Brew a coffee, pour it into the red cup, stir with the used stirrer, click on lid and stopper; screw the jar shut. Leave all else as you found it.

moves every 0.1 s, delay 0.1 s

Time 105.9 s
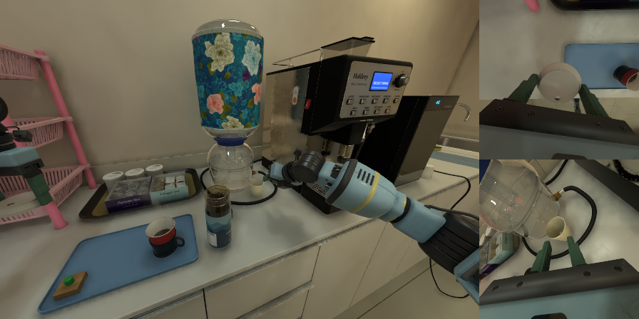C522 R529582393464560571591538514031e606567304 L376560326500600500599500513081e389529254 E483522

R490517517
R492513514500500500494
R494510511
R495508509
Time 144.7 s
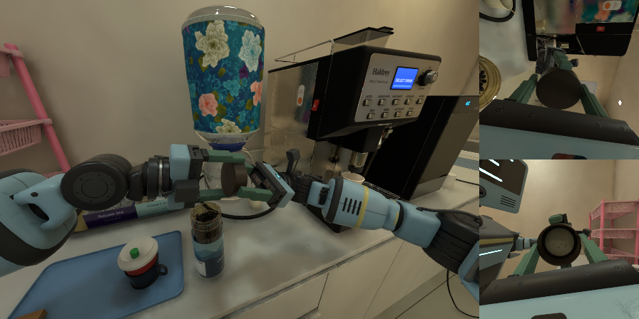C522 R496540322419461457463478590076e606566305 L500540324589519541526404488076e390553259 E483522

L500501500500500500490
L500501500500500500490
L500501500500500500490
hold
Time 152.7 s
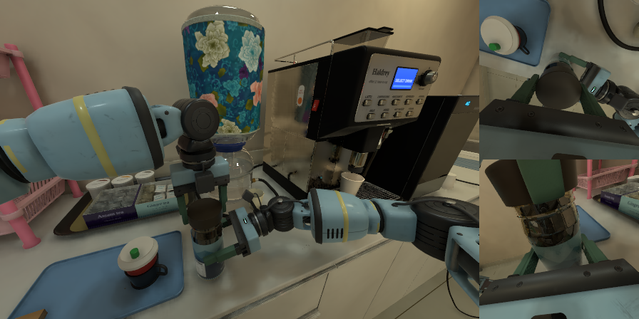C522 R478588322406522473472500596074e599560309 L481566323500600500590499543076e425521270 E483522

hold
L500500500
L501500501
L501500502
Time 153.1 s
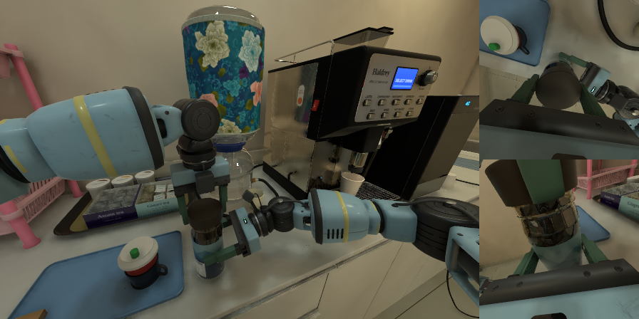C522 R478588322406522473472500596074e599561309 L481566323500600500590500543076e425521270 E483522

L501500502500500500500
hold
hold
L501500501500501500500
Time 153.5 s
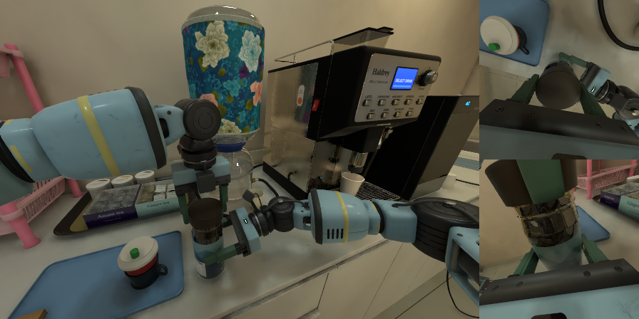C522 R478588322406521473472501596074e599561309 L481566324500600500590500543076e426521270 E483522

L501501501500513500500
L501502501501529500500
L501502501501538500500
L501502501500540500500
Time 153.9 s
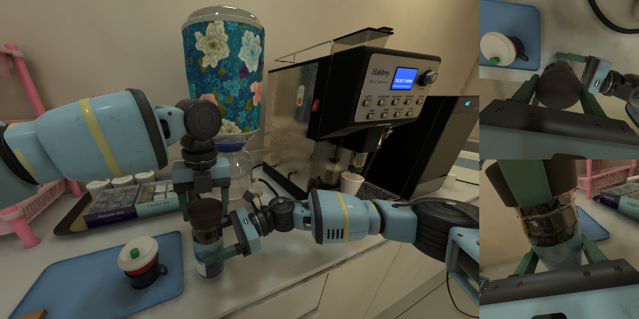C522 R478588322406521473472500596074e599561309 L482566324500600500600500509076e426523271 E483522

L501502501500540500500
L501502501500540500500
L501502501501540500500
L501501500501541500500
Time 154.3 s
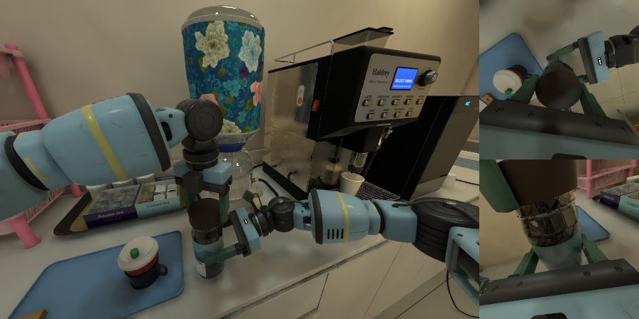C522 R478588322406521473472500596074e599561309 L482566324500600500588500452076e426527273 E483522

L500501500500541500500
L500502501500540500500
L500502501500540500500
L500502500501540500500
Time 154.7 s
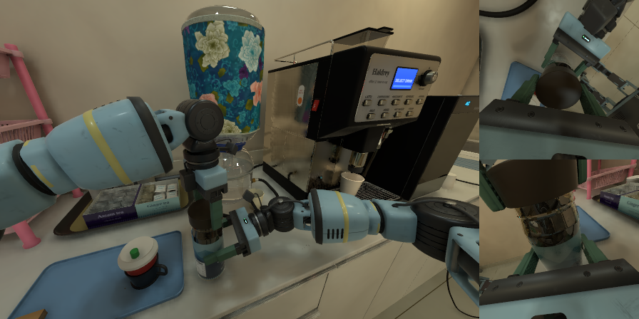C522 R478588323406521473472501596074e599561309 L482566323500600499553500415076e426529273 E483522

L500501500501540500500
L499501501500540500500
L499501501500540500500
L499502500501540499500
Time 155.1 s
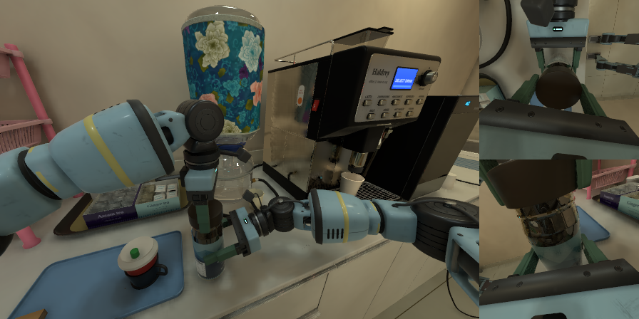C522 R478588323406521473472501596074e599561309 L483566323500600499489499401076e426532274 E483522

L499502500501540500500
L499501501501540500500
L499501501500540500500
L499501501500540500500
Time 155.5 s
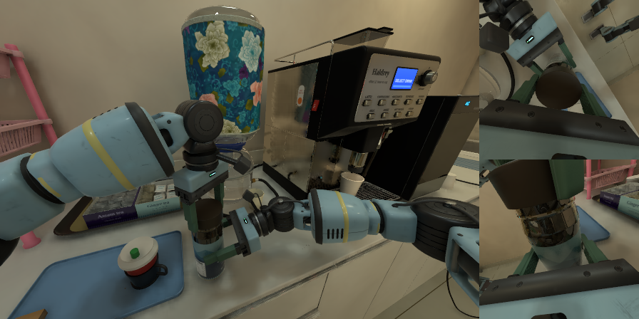C522 R478588323406521473472501596074e599561309 L482566322500600499436499424076e426534275 E483522

L499502501501540500500
L499502501501540499500
L499501502501540499500
L499501502501540500500
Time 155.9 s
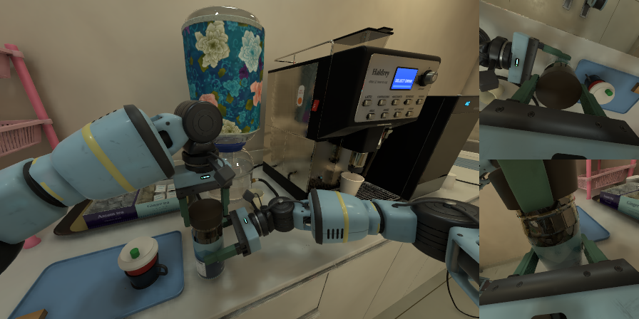C522 R478588323406521473472501596074e599561309 L482566322500600500406500465076e426536275 E483522

L499502502501540500500
L499501502501540499500
L499501502501540499500
L499501502501539500500
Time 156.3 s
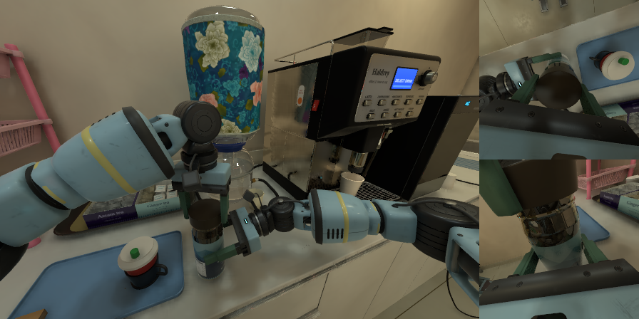C522 R478588323406521473472501596074e599561309 L481566322500600500405500530076e425538276 E483522

L500501502501527500500
hold
L500501502500503500500
hold
